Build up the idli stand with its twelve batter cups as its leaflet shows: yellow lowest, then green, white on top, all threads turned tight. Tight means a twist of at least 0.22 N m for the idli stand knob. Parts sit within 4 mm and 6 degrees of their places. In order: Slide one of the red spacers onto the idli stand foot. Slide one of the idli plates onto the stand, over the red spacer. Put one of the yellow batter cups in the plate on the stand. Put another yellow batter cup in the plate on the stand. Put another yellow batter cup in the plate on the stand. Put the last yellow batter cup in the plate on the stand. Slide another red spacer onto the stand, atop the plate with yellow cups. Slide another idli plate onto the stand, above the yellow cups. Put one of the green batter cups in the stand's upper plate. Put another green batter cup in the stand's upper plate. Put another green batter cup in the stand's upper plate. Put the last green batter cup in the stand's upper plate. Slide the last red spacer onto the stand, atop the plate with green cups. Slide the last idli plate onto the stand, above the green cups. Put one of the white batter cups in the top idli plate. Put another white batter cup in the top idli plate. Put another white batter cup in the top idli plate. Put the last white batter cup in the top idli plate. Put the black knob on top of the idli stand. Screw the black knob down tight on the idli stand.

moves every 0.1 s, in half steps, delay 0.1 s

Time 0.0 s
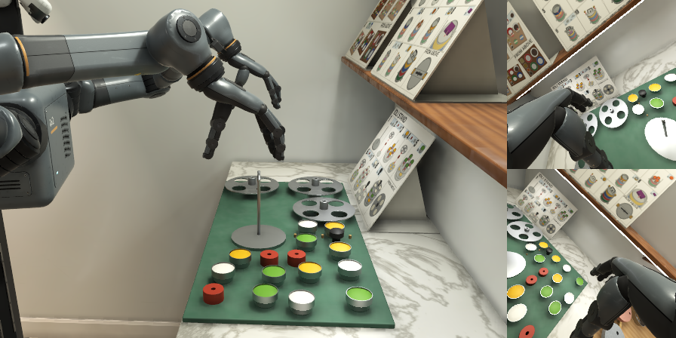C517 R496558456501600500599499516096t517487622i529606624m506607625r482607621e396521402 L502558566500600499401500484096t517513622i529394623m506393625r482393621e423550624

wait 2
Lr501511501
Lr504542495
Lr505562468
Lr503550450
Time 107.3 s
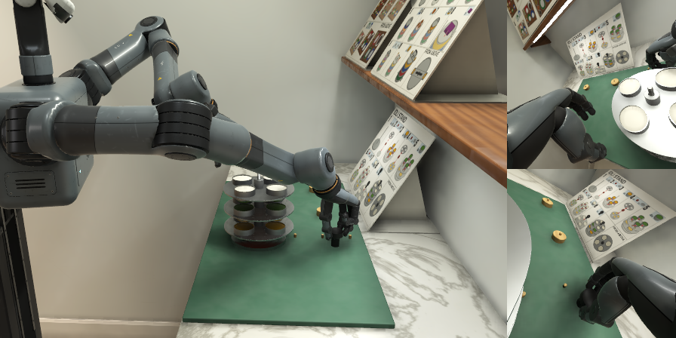C517 R553628522501600500578499563032t517520624i526569625m506567625r487540567e471548450 L485593559500600498422499438056t517490624i527418625m506417624r487460566e427516621

R502496498t501521495i499491498m500493497 L516542587
R500482498t501515496i499493498m500494497r500500497 L526544585e463526538
R500464500500496500500t501515497i499491498m500492497r500500497 L526544585e466524531
R500442500500484500500m500491497r500500497 L524542585e468526529
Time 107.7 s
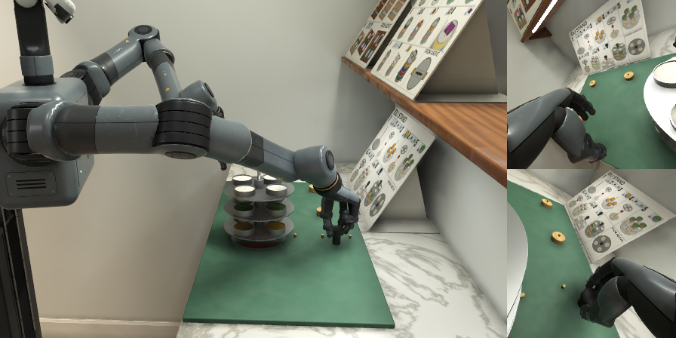C517 R553625522501600500577499563028t517524623i525569625m506568624r487540563e471547450 L489602579500600500422500438056t517490624i527418625m506417624r487459566e417523632

R496424501500470500500t502516497r500500497 L524544587e469526527
R484420504500464500500t502518496r500500497 L524544585e475524522
R469424506500464500500t502520495i499491498m500491497 L523542580e478520517
R453432509500464500500t502522494i499489497m500490496r500501498 L519532564
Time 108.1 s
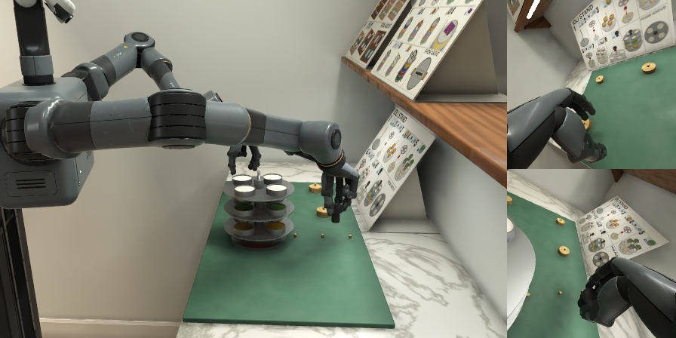C517 R551610523501600501562499578028t517523624i525568625m506567624r487540559e470543447 L494612598500600500422500438056t517490624i527418625m506417624r487459566e411528638

R443438510500464502500r500501498 L512522545
R439442511498464502500e489478481 L507510523
R437444511498464502500r500501499e490480483
R435446513500464502500e490484483
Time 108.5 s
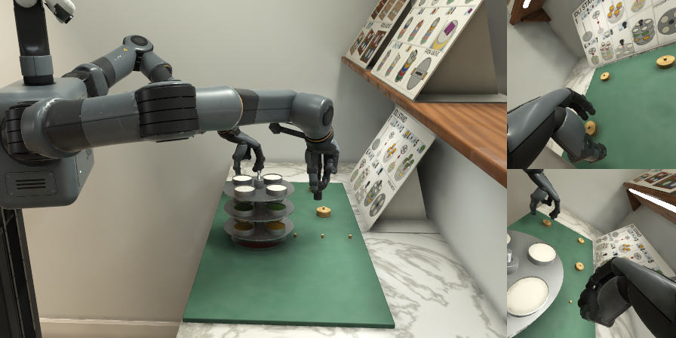C517 R538596525501600500539499592028t516524624i525568625m506567624r487541557e467538442 L497616606500600500422500438056t517490624i527418625m506417624r487459566e409530640

R433450513500464502500e490486485
R431454514500464502500e490486487
R429458514500464502500
R427462514498464502500
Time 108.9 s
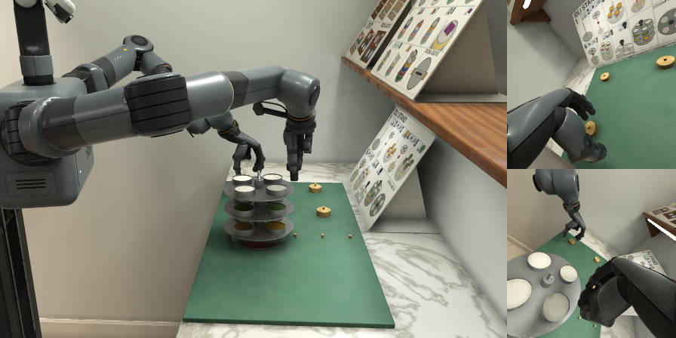C517 R524586528501600501513499599028t516524624i525568625m506567624r487542557e465535438 L497616606500600500422500438056t517490624i527418625m506417624r487459566e409530640

R425468515498466502500
R429478514498470502500
R437488511500476500500
R461500508500486502500e495492497
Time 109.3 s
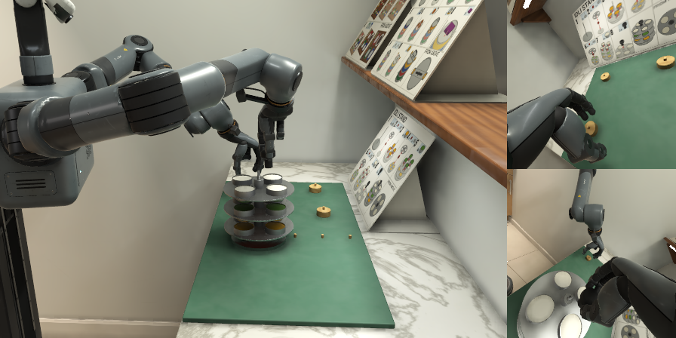C517 R509579532501600501489499599028t516524624i525568625m506567624r487542557e463533436 L497616606500600500422500438056t517490624i527418625m506417624r487459566e409530640

R484510502e500496502
hold
R500504500
hold
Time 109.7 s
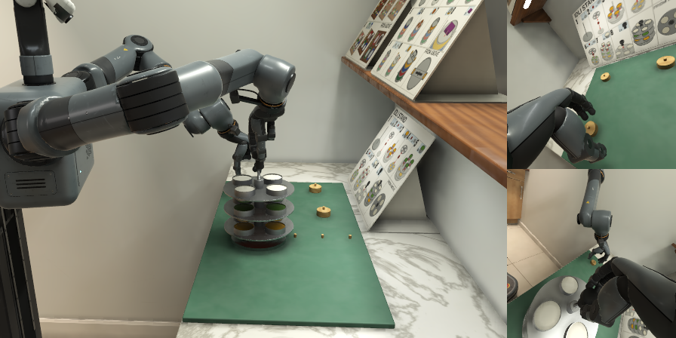C517 R505580532500600501485499599028t516524624i525568625m506567624r487542557e463533435 L497616606500600500422500438056t517490624i527418625m506417624r487459566e409530640

hold
Rt503521494r500501499
hold
hold
R498502500498498502500
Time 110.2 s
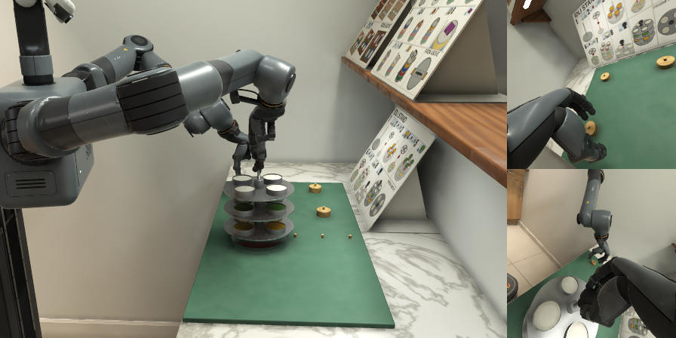C517 R505580532500600501485499599028t517524623i525568625m506567624r486543556e463533435 L497616606500600500422500438056t517490624i527418625m506417624r487459566e409530640

R498506500
R500512500498500502500
R500516500
R500514500
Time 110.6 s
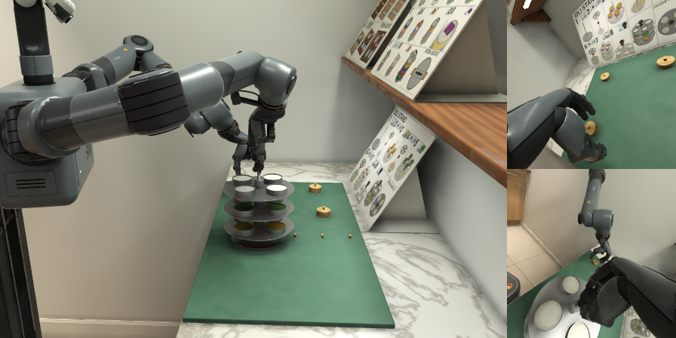C517 R505582532499600500484500599028t517524623i525568625m506567624r486543556e463533436 L497616606500600500422500438056t517490624i527418625m506417624r487459566e409530640

R500512500
hold
hold
hold
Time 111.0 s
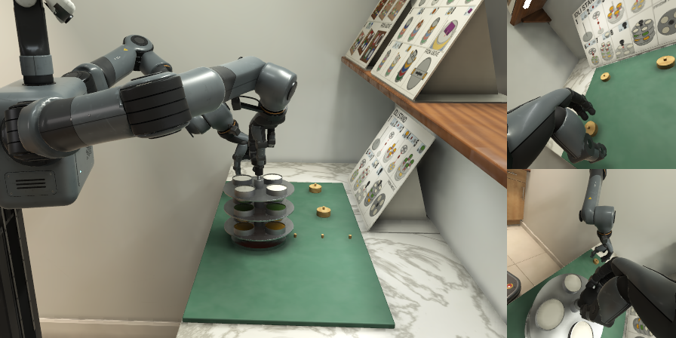C517 R505585532498600499484500599028t517524623i525568625m506567624r486543556e464535436 L497616606500600500422500438056t517490624i527418625m506417624r487459566e409530640

R500504498500516500500
R500508498500532500500t503520495i499490497m500491497
R500508498500536500500
R500506500500540500500
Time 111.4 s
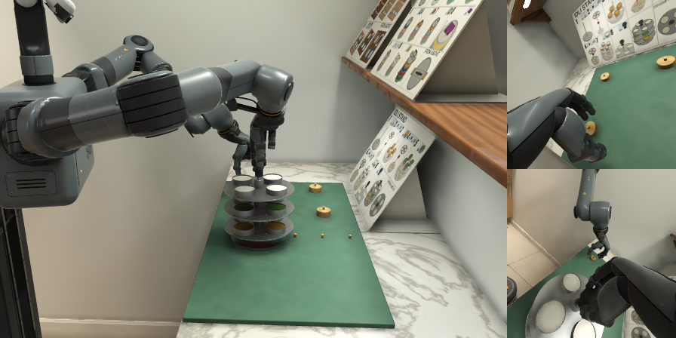C517 R505586532498600500496500600028t517524623i525568625m506567624r486543556e462534434 L497616606500600500422500438056t517490624i527418625m506417624r487459566e409530640

R500506500500556498500t502519495e476458485
R500504500498572498500
R498504500498580500500
R500504500498582500500
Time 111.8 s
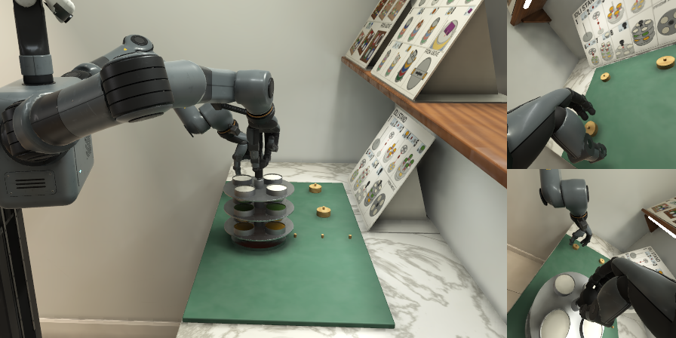C517 R505586532498600500537501593028t518523624i525568624m506567624r486543556e458526431 L497616606500600500422500438056t517490624i527418625m506417624r487459566e409530640

R500504500498584498500e498476516
R498504502498590498500
R500504502496598499500
R500502502496604499500e524476571
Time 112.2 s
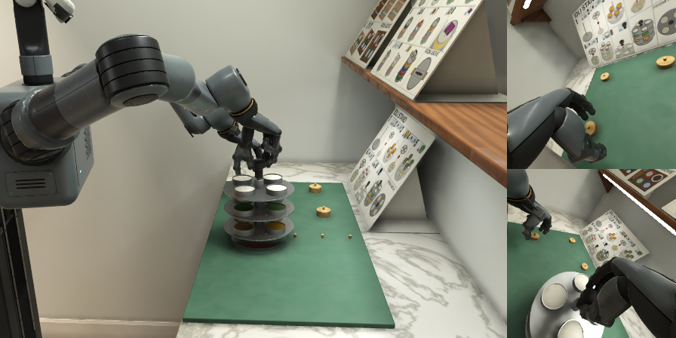C517 R505586532498600501580501560028t517523624i525568624m506567624r486543556e457521434 L497616606500600500422500438056t517490624i527418625m506417624r487459566e409530640

R500502502496604499500
R500502502496604499500e522478596
R502502502496604501500
R502504502496602501500e509482604
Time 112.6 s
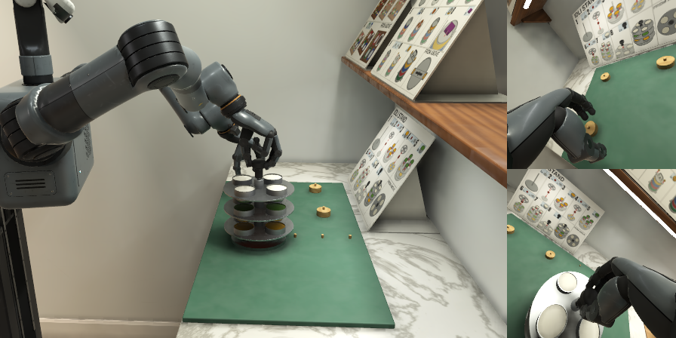C517 R505586533498600501598502478028t517523624i525568624m506567624r486543556e462516450 L497616606500600500422500438056t517490624i527418625m506417624r487459566e409530640

R502502502496604501500
R502502502494604501500e503502596
R502504500496598501500e487486597
R502504500499576496500e472470577
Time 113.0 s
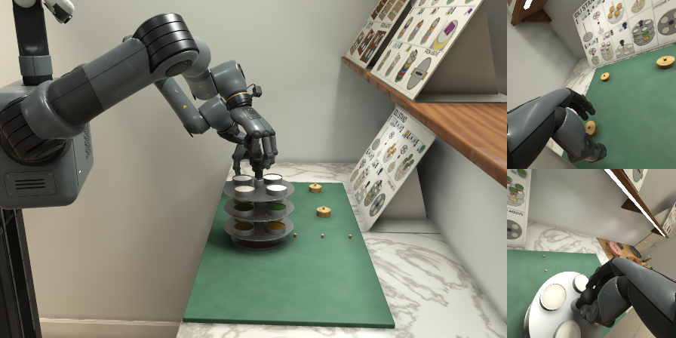C517 R505586533498600501554502416028t516523623i525567624m506567624r486543556e463515471 L497616606500600500422500437056t517490624i527418625m506417624r487459566e409530640

R500502500503550494500e473472550
R502502500501524496500
hold
hold
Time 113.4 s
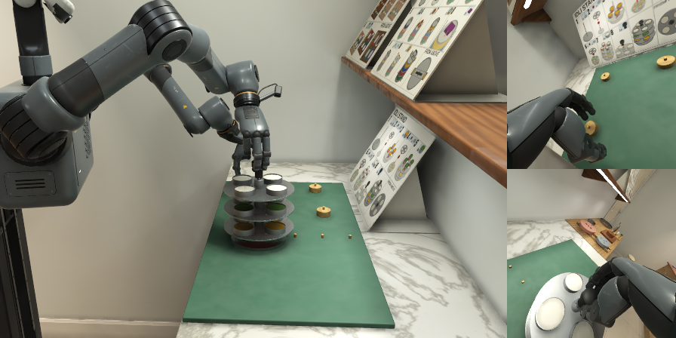C517 R505586533503600502517502401028t516523623i525567624m506567624r486543556e459509482 L497616606500600500422500437056t517490624i527418625m506417624r487459566e409531640

R502502502500500500500
hold
hold
R504502501499498504500t504515497i499494499m500493498e497498508
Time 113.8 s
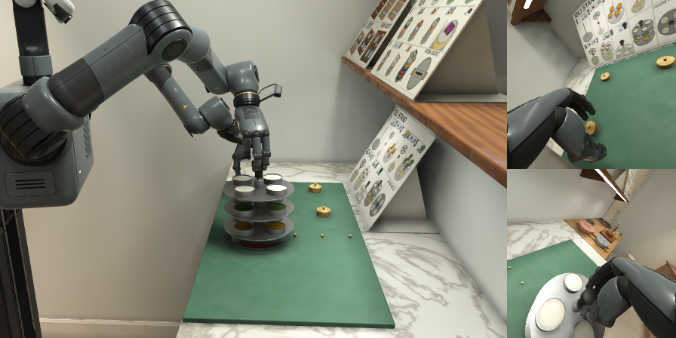C517 R505586533503600502516501401028t516523623i525567624m506567624r486543556e459509482 L497616606500600500422500438056t517490624i527418625m506417624r487459566e409530640

R505500503499496506500t501505499i500498499m500498499e492494513
R503500504499484504500t500499500i500501500m500501500e487486508
R502502502500466502500i500501500m500501500
R502500502500436502500t500498500i500501500m500501500e489474463
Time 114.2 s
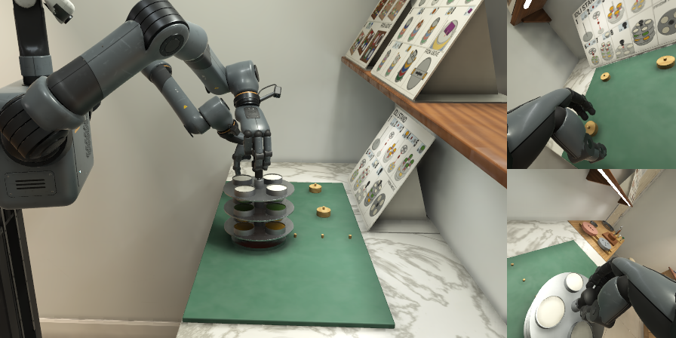C517 R505586533501600501525501403031t516522623i526569624m506569625r486543556e457508484 L497616606500600500422500438056t517490624i527418625m506417624r487459566e409531640

R500500502500410502500t500498500i500502500m500502500e495478434
R498500500500398500500t500495500i500504500m500505500r500499502
R496500499502396500500t500497500i500504500m500505499r500499505
R496500499502398500500t501499500i500503500m500503500r500499505e490496402
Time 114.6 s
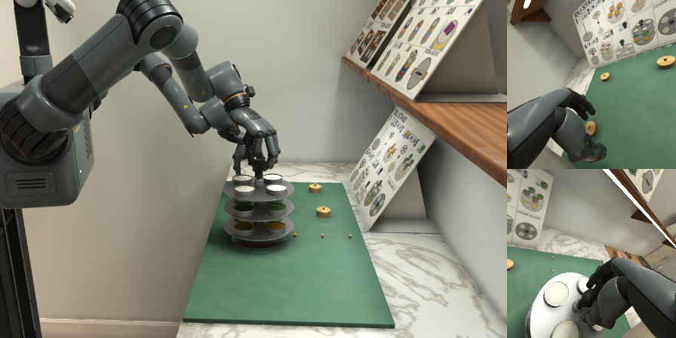C517 R505586533500600501580501440038t516518624i526572624m506573625r487542557e456503471 L497616606500600500422500438056t517490624i527418625m506417624r487459566e409530640

R498500498500398500500r500499505
R498500498500396500500i500501500r500499505e488516401
R498500498502396502500r500499505
R500500498502398502500e488528417
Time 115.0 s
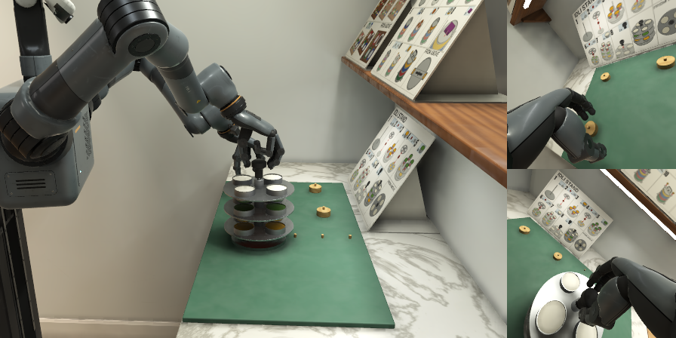C517 R505586533500600501599500513040t517518623i526574624m506575625r487541564e454504451 L497616606500600500422500438056t517490624i527418625m506417624r487459566e409530640

R501500496502404500500
R502500498502414500500
R502500500502424502500
R502500500502430502500
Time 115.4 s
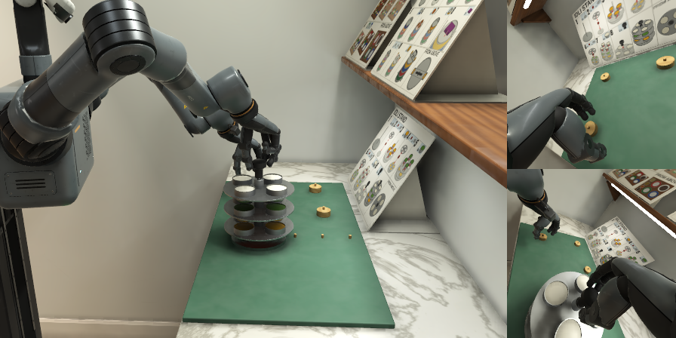C517 R504586532500600501568500573040t517518623i526575624m506575625r487540566e451510437 L497616606500600500422500438056t517490624i527418625m506417624r487459566e409530640

R502498500502430500500e525558478
R502498500500426500500e539588478
R503500495500422500500e544594494
R503500495502412500500
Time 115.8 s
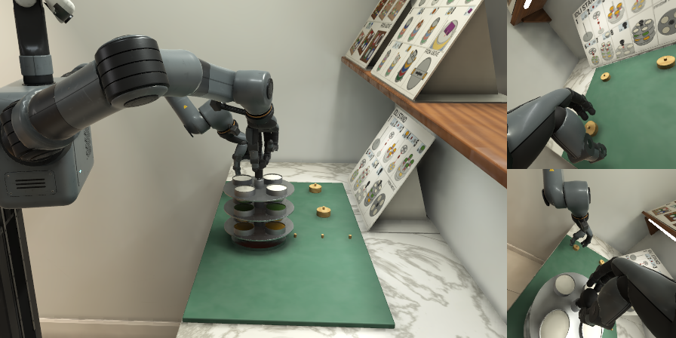C517 R505586533500600501528499596040t517518623i526575624m506575625r487540566e456522433 L497616606500600500422500437056t517490624i527418625m506417624r487459566e409530640

R502500500500404500500
R500500502500400500500
R500502502500398502500e544536583
R500502500498396500500
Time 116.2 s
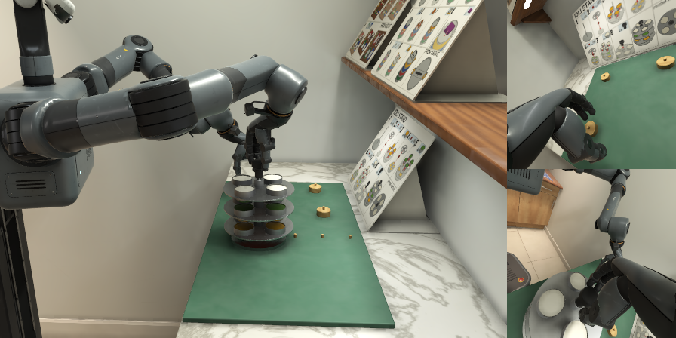C517 R505586532500600502451498587040t517518624i526575624m506575625r487540566e466536440 L497616606500600500422500437056t517490624i527418625m506417624r487459566e409531640

R500500500498402500500
R500500500496426501500 L498500500
R500500500496454499500e507500551
R498500498498478498500
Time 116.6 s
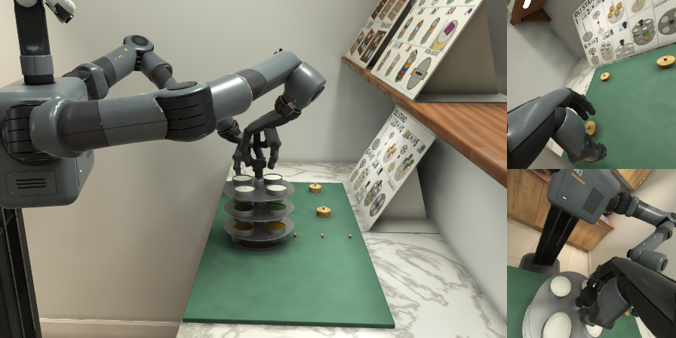C517 R506586532499600502409499542040t517518623i526575624m506575625r487540566e472541458 L497616606500600500422500437056t517490624i527418625m506417624r487459566e409530640

R498500498498494498500
hold
hold
R498500498t500503500i500498500m500496500
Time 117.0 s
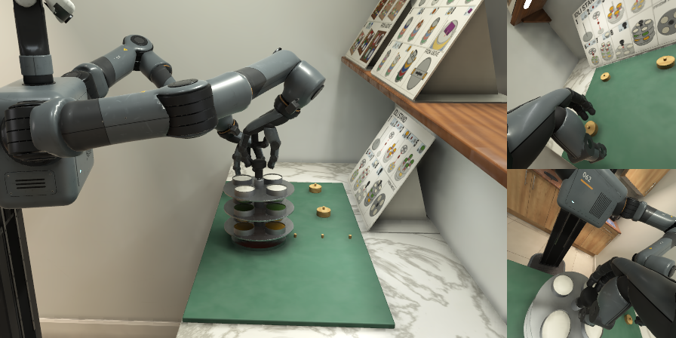C517 R505586532500600501407500537040t517518624i526575624m506575625r487540566e472541461 L497616606500600500422500438056t517490624i527418625m506417624r487459566e409530640

R496498499498504500500t500509500i499492500m500491500
R498498498500518500500t500502500i500500501m500499500
R500500498500534500500t501507499i500498500m500497499r500500499
R500500498500564500500t501513497i500495499m500495498r500500497e485490435
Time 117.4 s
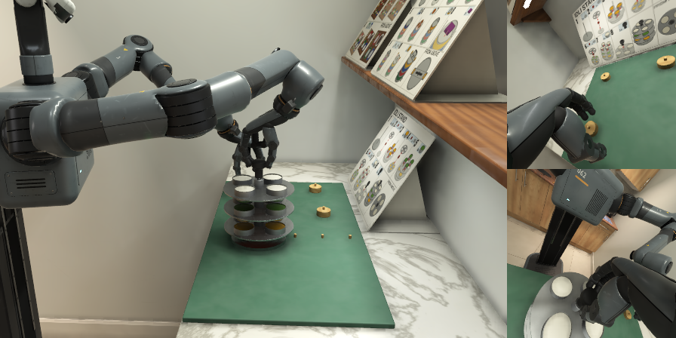C517 R505586532500600500411500545033t517522624i526572625m506571625r487540566e472540459 L497616606500600500422500438056t517490624i527418625m506417624r487459566e409530640

R498500498500590500500t502518496i499492498m500492497
R498500498500600500500t502516496r500500497e465470408
R498500498502602500500t502517496i499491498m500491497r500500497
R498500500502602498500t502516496r500500497
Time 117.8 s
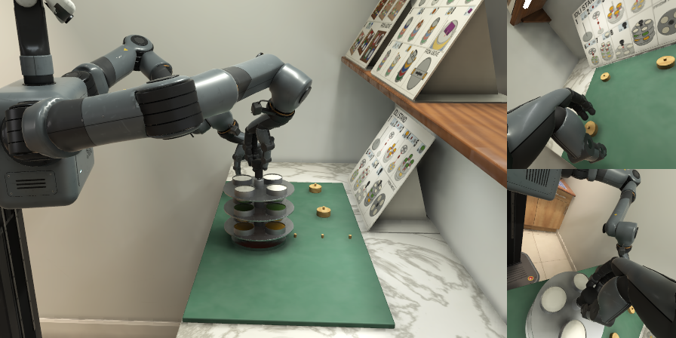C517 R505586532500600499457501590028t516526623i526571624m506570624r487541563e467537443 L497616606500600500422500438056t517490624i527418625m506417624r487459566e409530640

R498500500500600500500r500500497e452444448
R498500500500592500500r500500497e455432470
R500500502502582498500
R500500502502576498500r500501498
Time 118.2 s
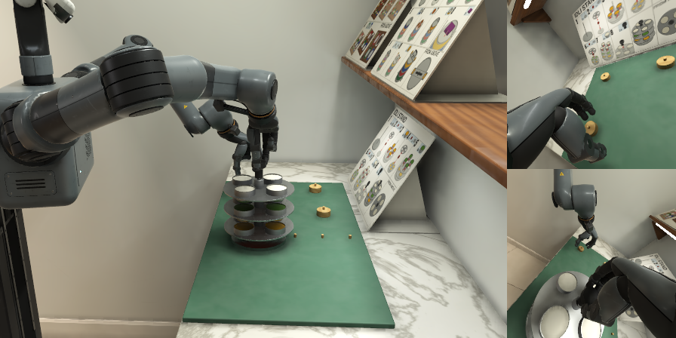C517 R505586532500600499527501596028t516526623i526570624m506570624r487541559e458525432 L497616606500600500422500438056t517490624i527418625m506417624r487459566e409530640

R498500502502576498500
R500500502500576498500e490468516
R500500502500582498500t503517496r500501499
R500500502500594498500e510474543
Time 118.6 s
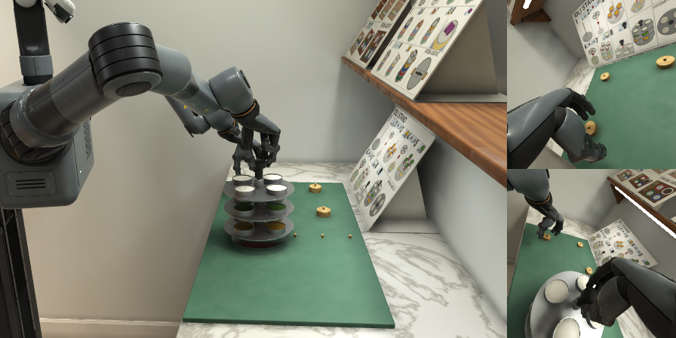C517 R504586532500600500575500566028t516525623i526570624m506570624r487542557e454517433 L497616606500600500422500438056t517490624i527418625m506417624r487459566e409530640

R502500502500602498500
R502500502500602498500e519474580
R502500502500604498500
R504500501500604498500e518482600
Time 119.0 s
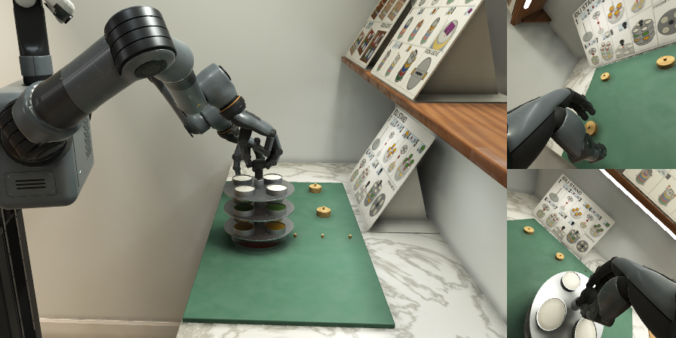C517 R504586533500600501600500497028t517525623i526570624m506569624r486542557e457512445 L497616606500600500422500437056t517490624i527418625m506417624r487459566e409531640

R504500501498604498500
R504500499498604500500e512500599
R504500499500604500500
R504500499498604500500e502510589
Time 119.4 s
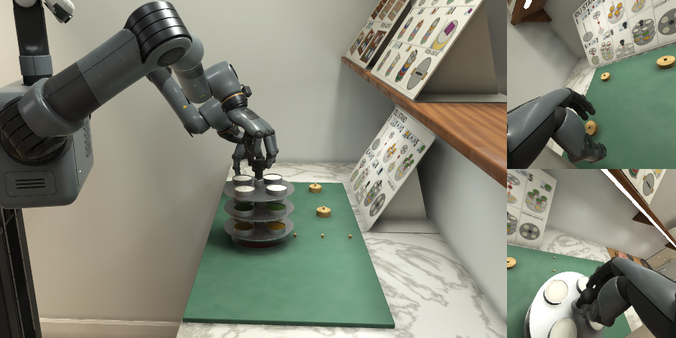C517 R505586533501600501569501428028t516525623i526569624m506569624r486542557e461510466 L497616606500600500422500437056t517490624i527418625m506417624r487459566e409530640

R504500499498588500500e486494585
R504500499498562500500e475482568
R502500498500536500500e480486543
R502500498500516502500
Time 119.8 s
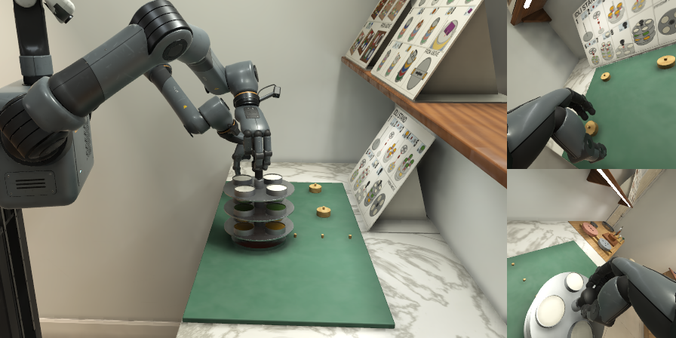C517 R505586533501600501519500402028t515525623i526569624m506569624r486542557e459509482 L497616606500600500422500437056t517490624i527418625m506417624r487459566e409530640

R504500497500504502500
hold
hold
Rt502509498i500496499m500496499
R504500497500496502500t499500500i500499500m500499500
